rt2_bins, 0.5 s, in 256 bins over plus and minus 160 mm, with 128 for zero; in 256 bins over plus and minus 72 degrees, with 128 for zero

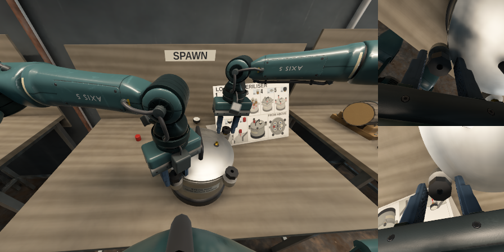R 471 -158 183, -1 1 -100, 4 100 1, 41. L 295 20 182, 0 0 -100, 49 -87 0, 41. Base. Camera 116 -4 475, 80 -4 -61, -5 -100 0

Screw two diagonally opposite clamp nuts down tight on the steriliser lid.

0 128 128 128 129 127 227 160 128 128 128 128 128 228 160 128 128 128
